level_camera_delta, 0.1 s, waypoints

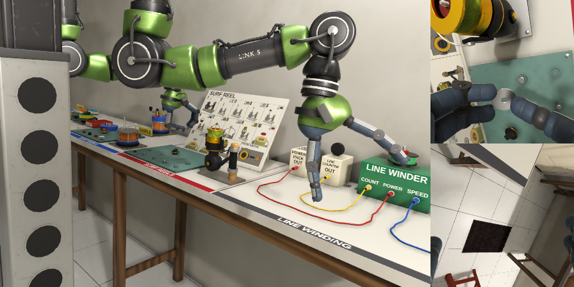R 250 153 539, 52 82 -24, 81 -56 -14, 126, tips 0 -75 146, 12 74 147, -12 74 147. L -83 201 1148, 42 88 21, -78 47 -40, 13, tips 0 16 129, 12 -14 130, -12 -14 130. Base. Camera 338, 1 21 98, 100 -7 0

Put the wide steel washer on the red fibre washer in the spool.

R500500500499498500500i500500500m500500500 L521486489501539497487t500497499i500502499m500502499 B500501500
